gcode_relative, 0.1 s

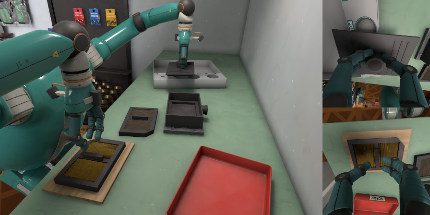R 345 -263 87, 0 0 -100, 5 100 0, 25, tips 0 -21 145, 12 21 146, -12 21 147. L 527 310 120, 1 0 -100, 9 -100 0, 23, tips 0 20 145, 12 -15 146, -12 -25 147. Base. Camera 587 -649 402, -14 87 -47, 99 17 1

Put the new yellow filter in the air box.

T1 G91 G1 X0.2 Y0.3 Z-4.0 A0.0 B0.0 C0.0 S25.0
T2 G91 G1 X0.0 Y0.0 Z0.0 A0.0 B0.0 C0.0 S8.3
